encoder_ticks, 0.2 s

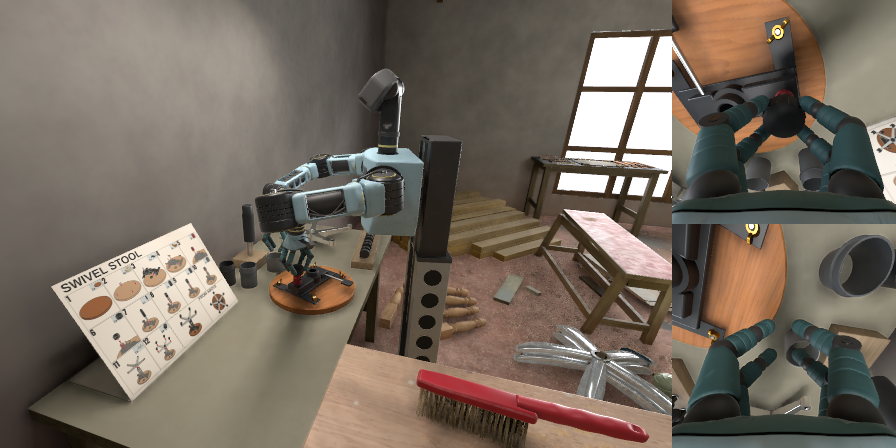R joints 81 37 -97 102 -99 79 -111, 452 -119 140, 0 0 -100, 100 -5 0, 16, tips 19 -17 131, 19 16 131, -19 17 131, -19 -16 131. L joints 85 26 -106 116 -102 76 140, 344 35 132, -1 0 -100, 68 73 0, 29, tips 18 23 131, 19 -23 131, -19 -21 131, -19 22 131. Torso joints 652. Base. Camera 139 1064 670, 6 -94 -34, -100 -7 2
2975,2472,943,3206,917,2951,785,16,19,-17,131,19,16,131,-19,17,131,-19,-16,131,3017,2340,847,3370,890,2915,3636,29,18,23,131,19,-23,131,-19,-21,131,-19,22,131,652,0,0,2048

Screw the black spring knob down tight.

2975,2472,943,3206,917,2951,785,16,19,-16,130,19,16,131,-19,18,132,-19,-17,131,3017,2340,847,3370,889,2915,3635,18,18,15,129,19,-13,129,-19,-11,128,-19,13,129,652,0,0,2048
